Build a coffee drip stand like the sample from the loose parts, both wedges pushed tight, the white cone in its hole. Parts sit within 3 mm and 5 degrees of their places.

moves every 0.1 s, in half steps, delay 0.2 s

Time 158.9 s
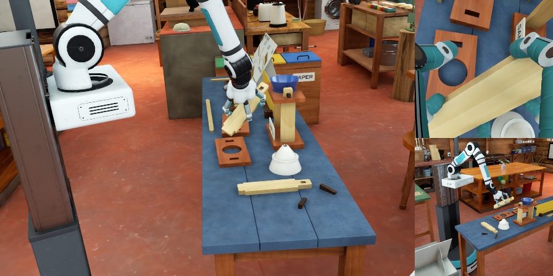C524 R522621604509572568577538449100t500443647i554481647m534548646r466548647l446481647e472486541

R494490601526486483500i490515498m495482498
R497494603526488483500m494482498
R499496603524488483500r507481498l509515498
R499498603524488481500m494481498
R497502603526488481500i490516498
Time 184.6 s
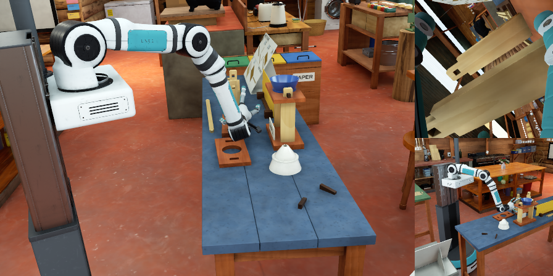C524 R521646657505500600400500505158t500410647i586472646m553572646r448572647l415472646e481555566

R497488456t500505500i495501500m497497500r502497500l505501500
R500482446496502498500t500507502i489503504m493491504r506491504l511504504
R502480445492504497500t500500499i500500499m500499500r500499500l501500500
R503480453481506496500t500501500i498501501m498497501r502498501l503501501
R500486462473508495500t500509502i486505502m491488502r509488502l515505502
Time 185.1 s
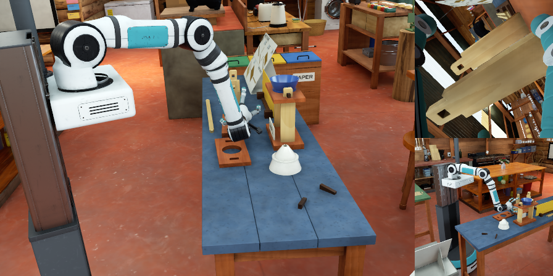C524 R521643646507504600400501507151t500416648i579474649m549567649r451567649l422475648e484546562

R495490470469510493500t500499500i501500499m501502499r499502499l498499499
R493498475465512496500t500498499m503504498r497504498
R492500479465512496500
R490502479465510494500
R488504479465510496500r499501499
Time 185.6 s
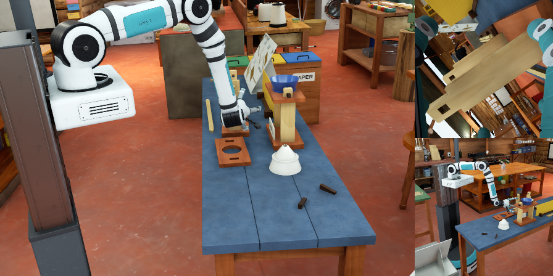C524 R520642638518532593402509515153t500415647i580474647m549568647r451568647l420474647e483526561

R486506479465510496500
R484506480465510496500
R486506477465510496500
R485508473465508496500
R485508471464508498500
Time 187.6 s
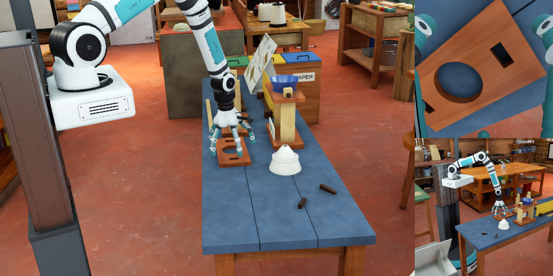C524 R509663597502600502400502496155t500415647i581474647m550569647r450569647l419473647e473508565

hold
R500498498
hold
R500502498
R500512498500498500500
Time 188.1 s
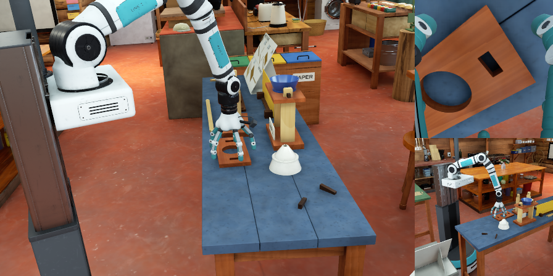C524 R509664595500600500400500495155t500415647i581474647m550569647r450569647l419473647e474510565

R500524496
R500528496
R498524498500500498500
R498522498
R498520498
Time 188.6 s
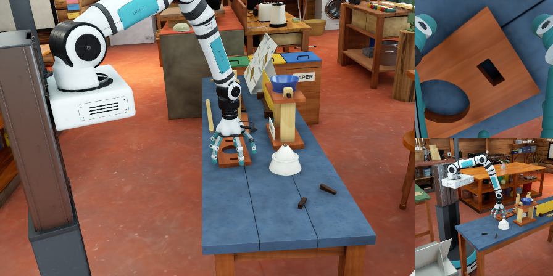C524 R510670595500600500400500494155t500415647i581474647m550569647r450569647l419473647e475515566

R500512496
hold
hold
hold
Rt500504500i497501500m498497500r502497500l503501500
Rt500506500i496501500m497496500r503496500l504502500
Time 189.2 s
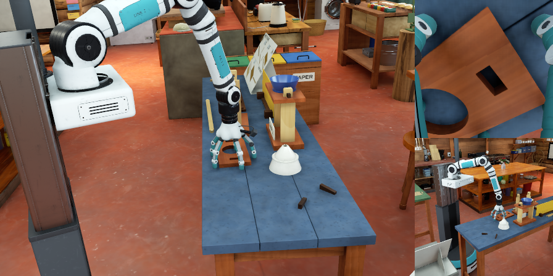C524 R510673595501600500400501494151t500417647i579474647m549567647r451568647l420474647e476518567

Ri496501500m497496500r503496500l504502500
Ri496501500m497496500r503496500l504501500
Rt500501500i496501500m497496500r503496500l504501500
Rt500502500i496501500m497496500r503496500l504501500
Rt500502500i496501500m497496500r503496500l504501500
Rt500503500i496501500m497496500r503496500l504501500
Rt500503500i496501500m497496500r503496500l504501500
Rt500503500i496501500m500501500r503496500l504501500
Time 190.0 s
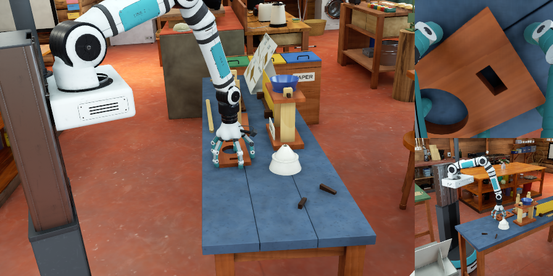C524 R510673595501600500400500494134t500423647i571477647m543560647r457560647l428477647e476518567

Ri496502500m501501500r500499500l504501500
Rt500499500i496502500l504502500
Ri496502500l504502500
Ri496501500l504502500
Rt500499500i496501500l504501500
Ri496501500l504501500
Ri496501500l504501500
Ri496501500l504501500
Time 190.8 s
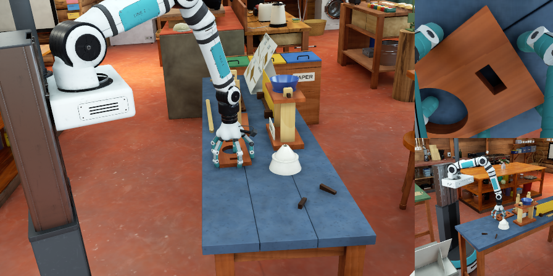C524 R510673595501600500400501494133t500423647i561480647m543560647r457559646l438480647e476518567

Ri496501500l505501500
Ri496502500l505501500
Ri496502500l505502500
Ri501500500l505502500
Ri501500500l505502500
Rl505502500
Rl505502500
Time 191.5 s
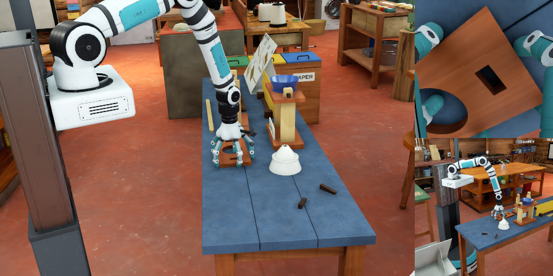C524 R510673595501600500400501494133t500423647i559481647m543560647r457559646l445482647e476518567

Rl505502500
Rl505501500
Rl505501500
Rl505501500
Rl505502500
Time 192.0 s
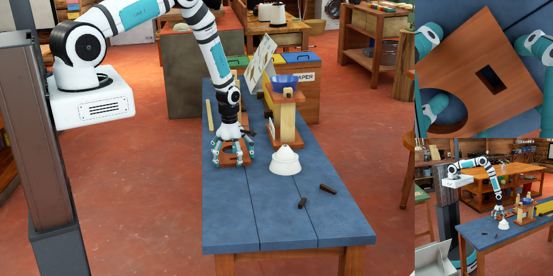C524 R510673595501600500400501494133t500423647i560481647m543560647r457559646l451484647e476518567

Rl505502500
Rl505502500
Rl505502500
Rl505502500
Rl505502500
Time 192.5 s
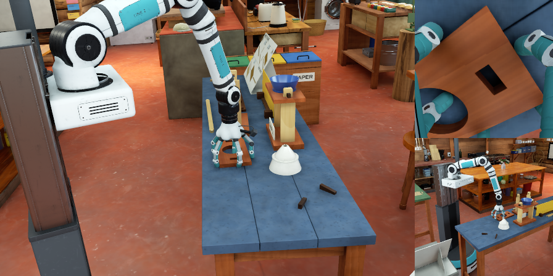C524 R510673595501600500400501494133t500423647i560481647m543560647r457559646l456486647e476518567

Rl505501500
Rl505501500
Rl505501500
Rl505502500
Rl505502500
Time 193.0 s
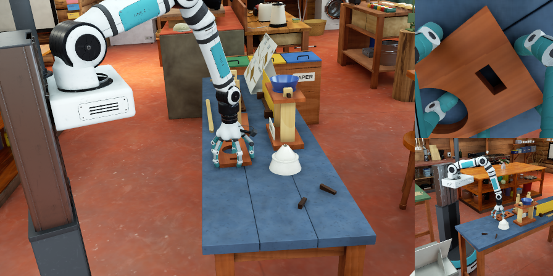C524 R510673595501600500400501494133t500423647i560481647m543560647r457559646l463488647e476518567

Rl505502500
Rt500507500i499500500m499499500r501498500l502500499
Rt500518500i488503499m492489501r508489501l511503496
Rt500525499i477507497m485480500r515479500l520506491
Rt500527499i470509495m481473499r519473499l526508488
Ri472508495r518472498l525507488
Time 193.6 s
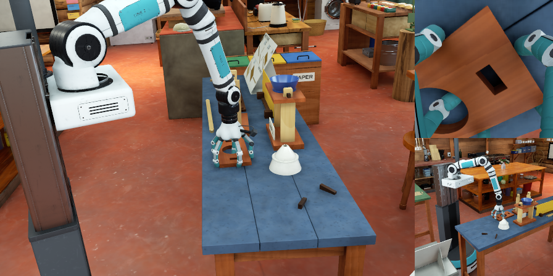C524 R510673595501600500400501494129t500427646i558482647m542559647r458558646l467490646e476518567

R498498498500500500500i472507495m484473499
Rm486473499r516472498
R500484498
R500460498
R504434502
R510414501502502502500m487473498r514472498
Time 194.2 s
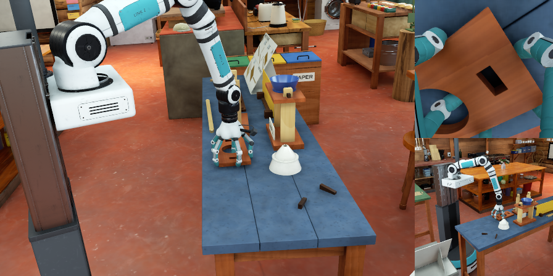C524 R510669595500600499400500494126t500428646i557483646m539558647r460558647l468491646e475515566

R516402502502502504500
R521396504502502504500
R521394506502502504500
R523394508503504506500m488473499r513471498
R523394508503504506500
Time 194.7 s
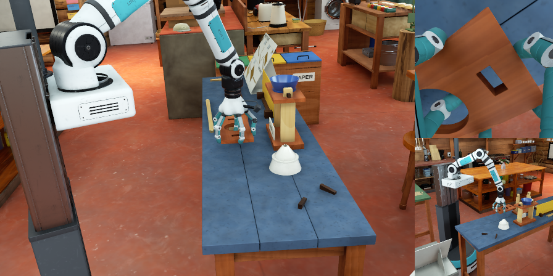C524 R514644597498600501400498496126t500428646i557483646m539558647r460558647l468491646e470497559

R523394510502504504500
R522396514504502504500
R520398520504502504500m489472499r513471498l524507489
R518404534502504504500
R512416555
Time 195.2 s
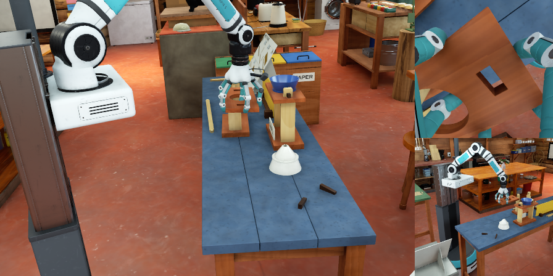C524 R520615601494600504400494499126t500428646i557483646m540558647r460558647l468491646e464484552

R506436576500504500500t500526499m490472499r512470498
R499456591498504500500
R494472599498502500500
R492482601498502498500
R488486602498502496500r511470498
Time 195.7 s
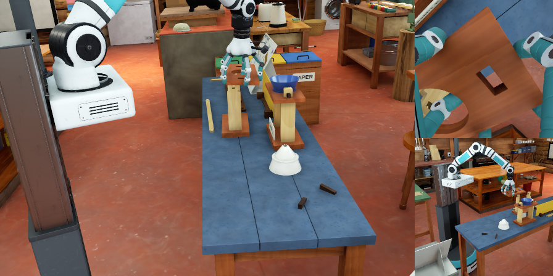C524 R522600623493600502400493503126t500428646i557483646m540558647r460557647l468491646e461488560

R484488600499502494500
R482492600499502494500
R480498599501502494500
R479510589m491472499r510470498
R481526570504500496500
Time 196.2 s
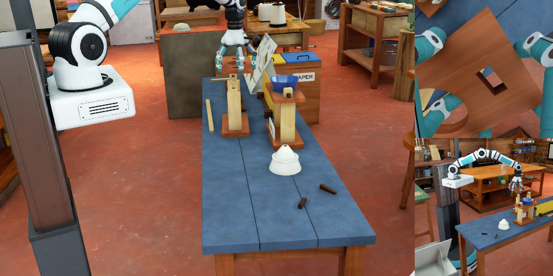C524 R518599652498600499400498505126t500428646i557483646m540558647r460557647l468490646e460505575

R486538544
R492542519502502498500
R498530502m492472499r509470498
R500512498
hold
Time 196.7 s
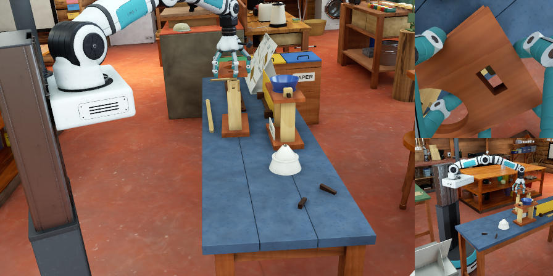C524 R515608663500600499400500506126t500428646i557483646m540558647r460557647l468490646e459519582

R498496496
Rm493472498l523508489
hold
R500500496504498500500
R499510494
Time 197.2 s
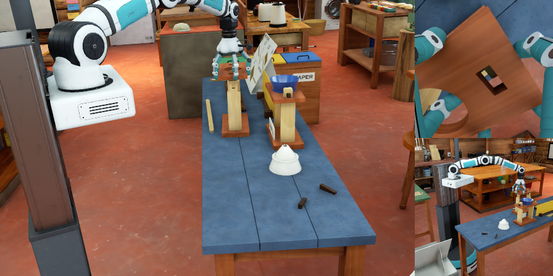C524 R515609663500600499400500506126t500428646i557482646m540558647r460557647l468490646e459519582

R499512494
R498506496502500502500m494472498r508470497
R498500498
R500500496
R500502496
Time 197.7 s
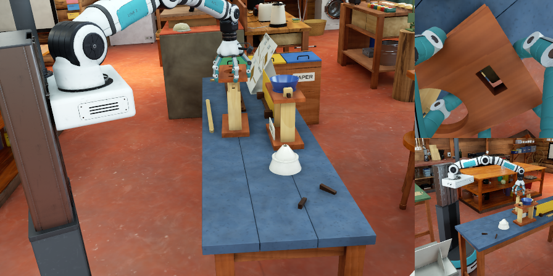C524 R515612663499600501400499505126t500427646i557482646m540557647r460557647l468490646e460519582

R498504496
R498502496m495472498r507470497
hold
hold
hold
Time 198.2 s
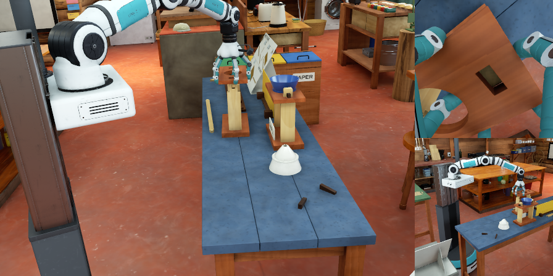C524 R515613663499600501400499505126t500427646i557482646m540557647r460557647l468490646e460520582

hold
hold
R500494496m496473498r506470497
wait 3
R498506498
R498518498
R498522496
R500522496
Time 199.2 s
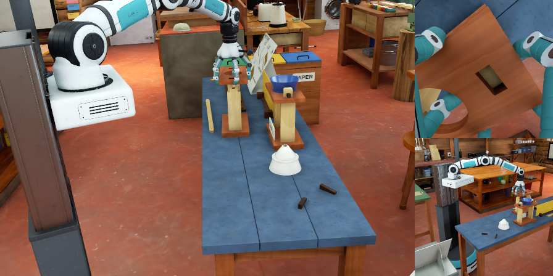C524 R516615663499600501400499505126t500427646i557482646m540557647r459557647l468490646e460521582

R500522496m497472498
R498522496502500498500
R498520496
R498518496
R500510496
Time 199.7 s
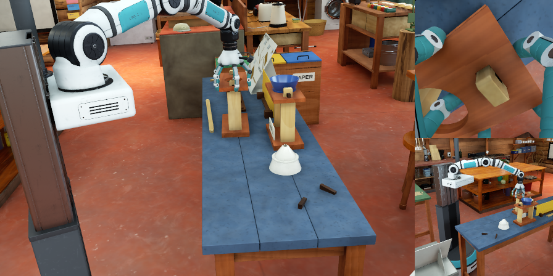C524 R516622663500600501400500505126t500427646i557482646m540557647r460557647l468490646e461524583

hold
hold
R498500496500500500500t499519500i479506497m494481500r509480499l518506493
Rt500507501i493502500m499493500r501493500l506502498
Rt500499500i500500501m501500500r499500500l499500500
Ri501500500m501500500r499500500
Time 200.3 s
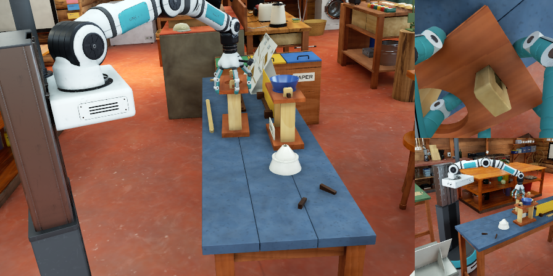C524 R516624663500600500400500505126t500427646i557482646m540557647r460557647l468490646e461526583

Rt500499500m501500500r499500500
Rm501500500r499500500l499500500
Rt500498500i502499500m502502500r498502500l498499500
Rt500495500i508497500m505505500r495505500l491497500
Ri512495500m508508500r493508500l485494500
Rt500495501i512495500m507509500r493509500l481493500
Rt500495501i511496500m505507501r494507501l479493500
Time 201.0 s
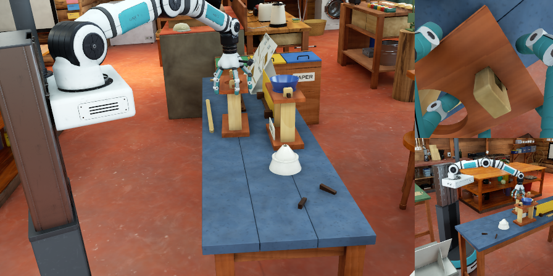C524 R516624663500600501400500505141t500420646i566479647m546563647r455563647l459487647e461526583

Rt500495501i510497500m504506500r495506500l478493500
Rt500493501i510497500r497504500l478493500
Rt500495500i508497500l483494500
Ri506498500l482494499
Rt500499499l491497500
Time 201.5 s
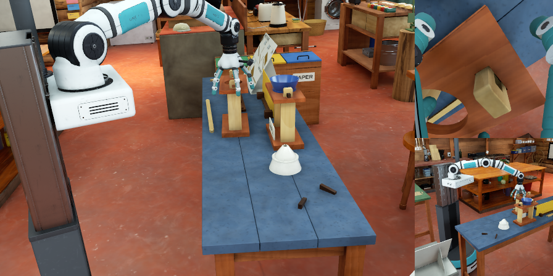C524 R516624663500600501400500505158t500411647i582473647m552573647r447573647l427476647e461526583

Rt500499500l491497499
R500486496t500505500i496501500m498497500r502497500l505502500
R500462496t500510500i493502500m496494500r504494500l510503500
R500442496t500512500i490503500m495492500r505492500l511504500
R500434496t500510500i490503500m494492500r506492500l509503500
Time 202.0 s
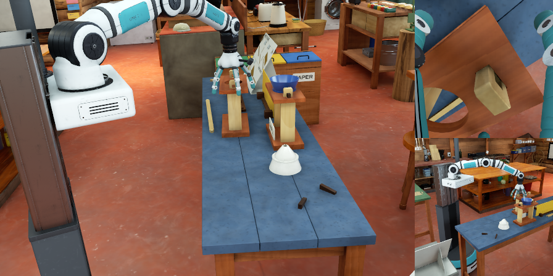C524 R516621663500600501400500505155t500415647i581473647m550570647r449570647l422475647e461524583

R511432487502500498500t500507500i490503500m494492500r506492500l509503500
R529432471504502496500t500505500i490503500m494491500r506492500l510503500
R550438455507502493500t500505500i490504500m494491500r506491500l510503500
R566454439511502489500t500506500i490504500m494491500r506491500l510503500
R575470428511502487500t500507500i490504500m493491500r507491500l511503500
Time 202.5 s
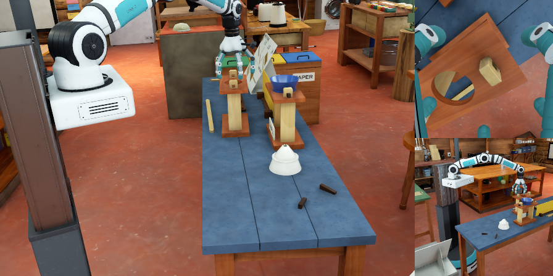C524 R524602656504600505400504506124t500429647i565479647m540555647r459556647l438480647e461510577

R575480426511504487500t500507500i490503500m493491500r507491500l511504500
R572486422511504487500t500508500i489503500m493491500r507491500l511504500
R570490418510504485500t500508500i489503500m493491500r507491500l511504500
R566492417510504485500t500509500i489504500m493490500r507491500l511504500
R563494413509504487500t500508500i489504500m493490500r507490500l511504500
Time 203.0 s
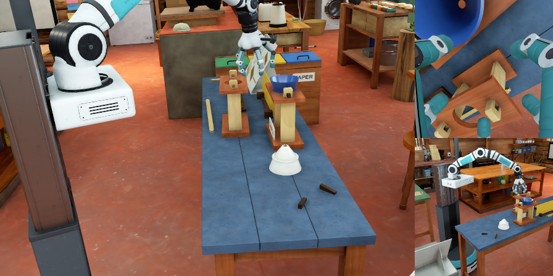C524 R543599637516598514402515510097t500439647i551483647m532544647r468544647l452485647e465496564

R561500411507504489500t500509500i489504500m493490500r507490500l511504500
R557506410505504491500t500510500i488504500m493490500r507490500l511503500
R555510408503504492500t500511500i488504500m493490500r507490500l506502500
R551518406501504494500t500511500i494502500m497495500r503495500l506502500
R547530409502504496500t500511499i495501499m497496499r504495499
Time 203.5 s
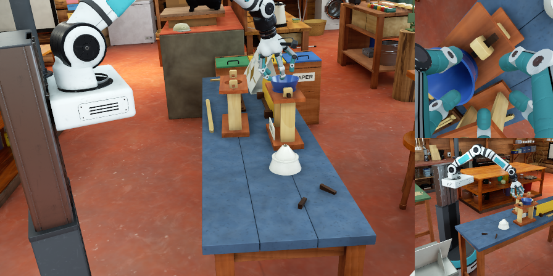C524 R560600614526595519404523515064t500454647i535489647m521529647r478530647l467489647e470490552

R543542413500504498500t500511500
R539552415496504500500t500503499i493502498m496495498r504495498l506502498
R534558420494504503500t500509497i484505494m490486494r510486494l515505493
R530564422494504505500t500502500i500500501m500500501r500500501l499500500
R528566423495502507500t500503500i499501500m499499500r500499500l501500500
